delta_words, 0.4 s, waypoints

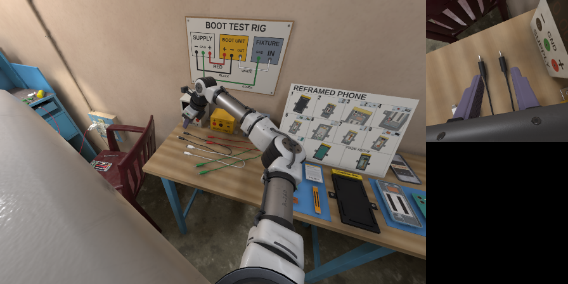R -117 464 632, -41 89 20, 46 1 89, 38. Base. Camera 550, 0 68 73, 100 0 0

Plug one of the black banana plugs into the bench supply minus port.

R left 3 down 11 away 13 tipaway 1 ccw 1 close 19
